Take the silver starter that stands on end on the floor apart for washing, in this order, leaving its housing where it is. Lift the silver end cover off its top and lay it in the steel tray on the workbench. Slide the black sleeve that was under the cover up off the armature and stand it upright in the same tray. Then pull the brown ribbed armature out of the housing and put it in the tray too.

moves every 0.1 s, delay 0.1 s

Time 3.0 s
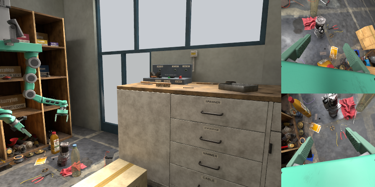C509 R254643617526582551582509443104e153567622 L280650721516564425408482466104e209569708

hold
B505500500
B516500500
B527500500
B528500500
B517500500
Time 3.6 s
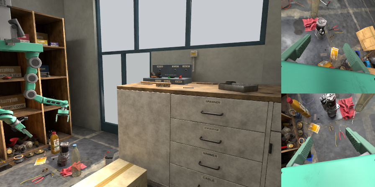C509 R259644613526582551582509443104e158567619 L285650717516564425408482465104e214569704

B513500501
B520500502
B535500504
B545500505
B547501505
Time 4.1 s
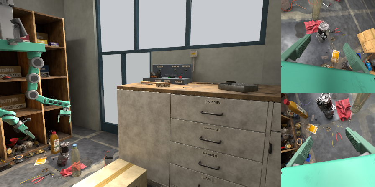C509 R268644608525582551582509444104e168567612 L294650712516564425408482465104e224569698

B540501504
B523500502
hold
hold
hold
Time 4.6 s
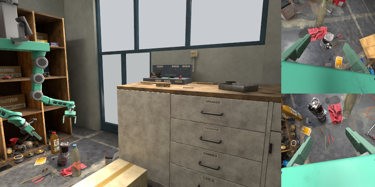C509 R283644599525582551583509445104e183567602 L308650704517564425408482464104e238569689

hold
hold
hold
hold
hold
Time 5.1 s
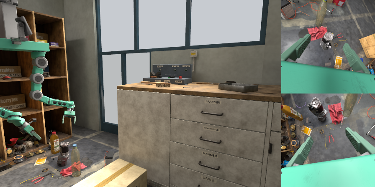C509 R283643599526582551583509445104e183567603 L308650704517564425408482464104e237569690

hold
hold
L513498490498497498482
L525496480497494497500
L537494468495491495500
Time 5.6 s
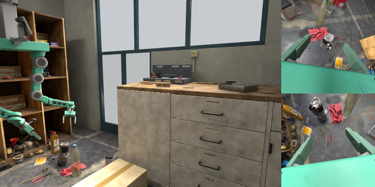C509 R283643600526582551583509445104e183567603 L310649702520562424409483462104e237569690

L546492462493489494500
L549491458492487493500
L549490456492485493500
L545490454492484495500
L542491453491482496500
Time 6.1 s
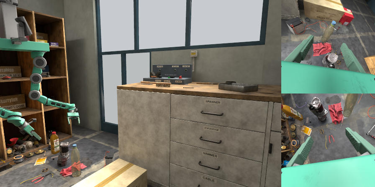C509 R283643600526582551583509445104e183567603 L332645683540551424417486446086e232569692

L537494454491481497500
L532497456492480499500
L523502461493480502500
L515506466494479503500
L505512471496479505500
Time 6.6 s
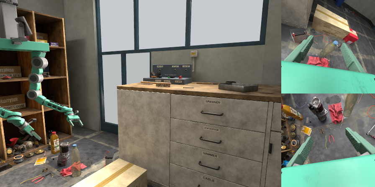C509 R283643599526582551583509445104e183567603 L347644662563542435437478426086e227568700

L497517477498480507500
L489522483499480508500
L483525489501481509500
L483521496502486507500
L488512500502491505500
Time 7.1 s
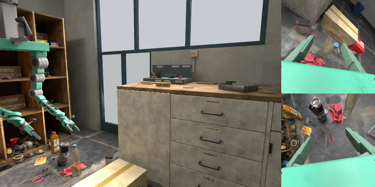C509 R283643599526582551583509445104e183567603 L344654653575550457467471410086e225567710

L492507501502494503500
L492506501502495504500
L491507501502495504500
L491508501501495503500
L487510502502493503500
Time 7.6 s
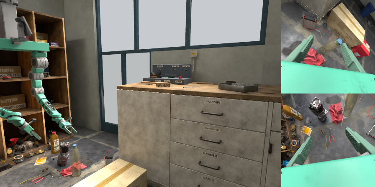C509 R283643600526582551583509445104e183567603 L339658653576555466479473406086e228564714

L477517507505489506500
L465524514508486509500
L457526521510485510500
L455524525511485510500
L454521529512485509500
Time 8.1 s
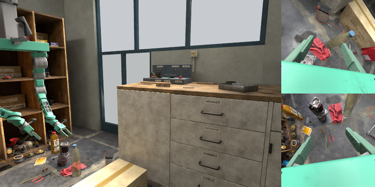C509 R283643599525582551583509445104e183567603 L325667659574566488501482402086e231563720

L457518529512486508500
L464514526511489507500
L475509519508492505500
L487505510
hold
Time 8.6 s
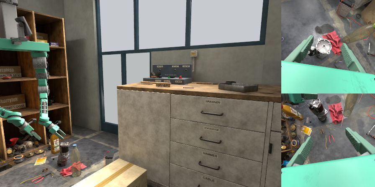C509 R283643600526582551583509445104e183567603 L307674671566574513520500402086e237562725

hold
hold
L504509501
L507519502
L509530502
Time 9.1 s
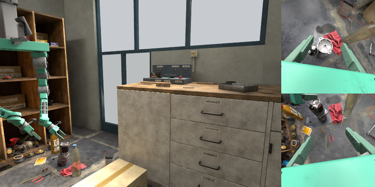C509 R283643600526582551583509445104e183567603 L308676672566574514520500402086e238562724

L507534500499500501500
L504532500
L501526500
L500519501
L499513501
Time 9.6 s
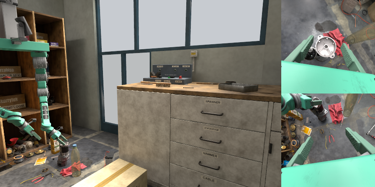C509 R283643599526582551583509445104e183567603 L310691672565575513520500402086e241567714

L499507500
hold
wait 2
L500500500500500500466
hold
hold
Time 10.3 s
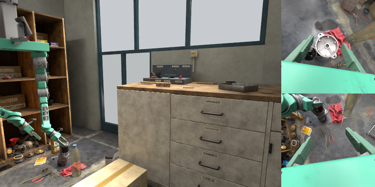C509 R283643600526582551583509445104e183567603 L310693672565575513520499402086e243568711

hold
hold
hold
hold
hold
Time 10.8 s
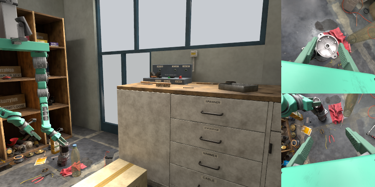C509 R283643599526582551583509445104e183567603 L310693672565575513520500402063e243568711

hold
hold
L500498500
L500489500
L501477500
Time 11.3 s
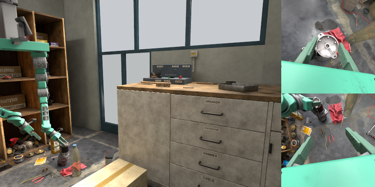C509 R283643599526582551583509445104e183567603 L310693672565575513520500402063e243568711

L501463501
L503453502
L506446503
L510442504501499499500
L516441505501498499500
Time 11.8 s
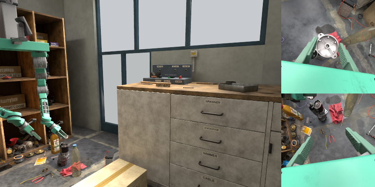C509 R283643600525582551583509445104e183567603 L311672673565575513520499402063e235562723

L521441506501497499500
L526443508500497499500
L529445510500497499500
L533449512501497499500
L537452513501496499500
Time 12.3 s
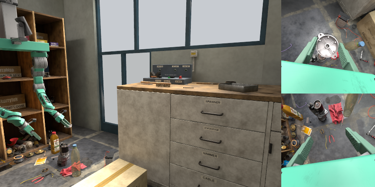C509 R283643600526582551583509445104e183567603 L323645677565575516524500403063e224555728

L540453513501495499500
L541454514500495499500
L541455514500496499500
L541456515501496499500
L541455515501495499500
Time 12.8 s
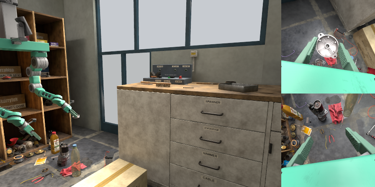C509 R283643599526582551583509445104e183567603 L342622683564574521531500405063e222554718

L541455514501495499500
L541454514500496499500
L541455514500496500500
L540455515500495500500
L541455514501495499500
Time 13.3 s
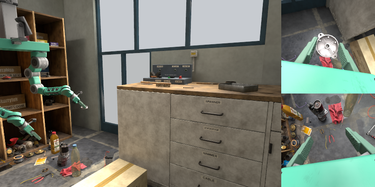C509 R283643599526582551583509445104e183567603 L362601690563573526538500407063e232555708

L541455514501496499500
L541455514501496499500
L540455515500496500500
L540455515500495499500
L541454514500495499500
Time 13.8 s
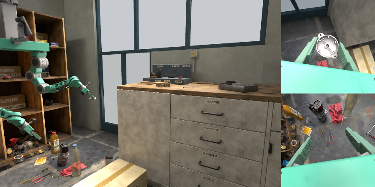C509 R283643599526582551583509445104e183567603 L382579697561573531544501410063e251555701

L541454514501496499500
L541455514501496500500
L540455514500496500500
L540455514500496499500
L540455514500496499500
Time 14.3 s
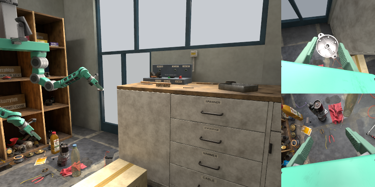C509 R283643599526582551583509445104e183567603 L401557704559572536551501414063e275547696

L540455514500496499500
L540454514501496499500
L541454514501496499500
L541454514500496499500
L540455515500496499500
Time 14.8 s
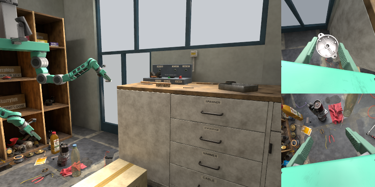C509 R283643599526582551583509445104e183567603 L421536711557571541557501418063e298532695

L540455514500496499500
L539457513500496499500
L537457513500496499500
L531465510501497499500
L522474507501498499500
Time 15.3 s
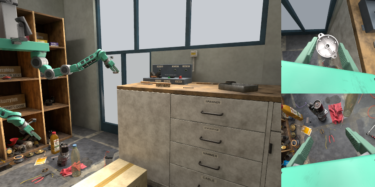C509 R283643599526582551583509445104e183567603 L440515717554571545563501422063e317508696

L512488504500499499500
L504496501
hold
hold
hold
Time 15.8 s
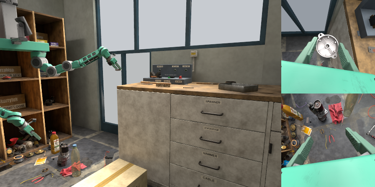C509 R283644600525582551583509445104e183567603 L444510719554571545564500423063e322498696

hold
hold
B502501500
B506502499
B511503498
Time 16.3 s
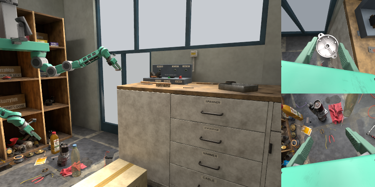C509 R283644599525582551583509445104e183567603 L444510718554571545564500423063e322498696

B517504497
B522505496
B527507495
B532508494
B536510493
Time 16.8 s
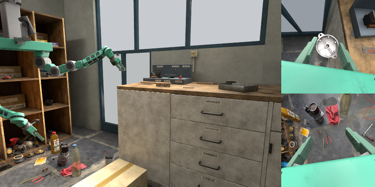C509 R293644595526582551582509444104e192567600 L456510712555571545563500422063e332498692

B540511493
L501499500 B545512492
B549512491
B553513490
B556514490
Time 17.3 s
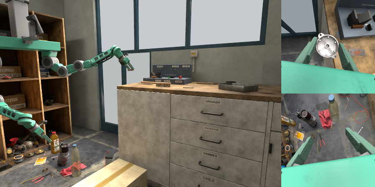C509 R314644585528582550580509441104e212567594 L481510697556571543560500420063e354498682

B559515490
B562516489
B566517488
B568517488
B569517488
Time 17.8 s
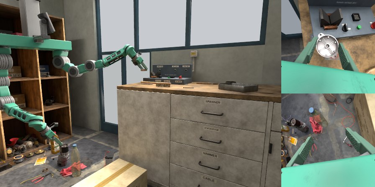C509 R343644571530582549578509438104e240567583 L514510676558571541557500418063e386498666

B571518487
B572519487
B574519487
B574518487
B575518486
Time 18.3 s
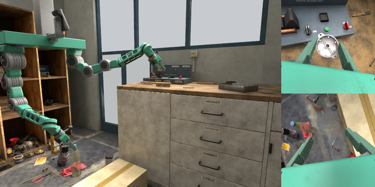C509 R377643552532582547575509434104e274567570 L552510649560570538553500415063e424498645

B575519486
B574519487
B573519487
B573518487
B571518487
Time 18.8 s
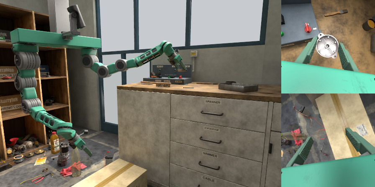C509 R410643531534582546572509431104e309567554 L590510619562571535549500413063e462498622

B570518487
B567517488
B564516489
B561515489
B558515489
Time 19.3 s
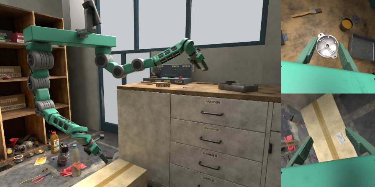C509 R440643511536582544568509428104e340567538 L623510591563570532545500411063e496498598

B556514490
B553514491
B548512491
B544511492
B540510493
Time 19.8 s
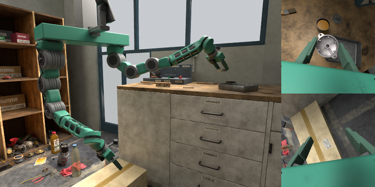C509 R462643493538582543566508425104e363567524 L649509567564570530542500409063e522498579

B535510494
B530508494
B526507495
B521505496
B516504497
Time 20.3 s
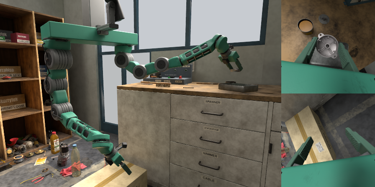C509 R475643483539582542564509424104e378567515 L663509553565570528540500408063e538498566

B511503498
B506502499
hold
hold
hold
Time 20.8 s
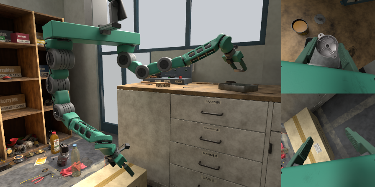C509 R478643481539582542564509424104e382567512 L666510549565571528539500408063e542498562

hold
hold
hold
hold
hold
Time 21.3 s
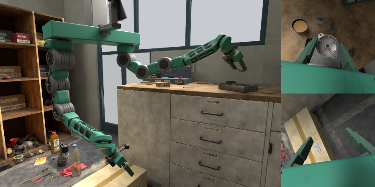C509 R478643481539582542564509423104e382567512 L666510549565571528539500408063e542498563

L502512499499500501500
L504524498499501502500
L505539498499501504500
L504544498498501503500
L503546498
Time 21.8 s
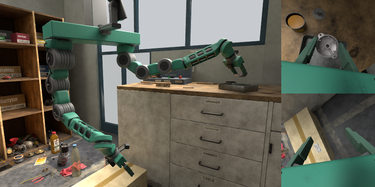C509 R478643481539582542564509423104e382567512 L668520549563573527539501408063e543501563

L501543499499500501500
L500535499
L500524499
L500516500
L500511500
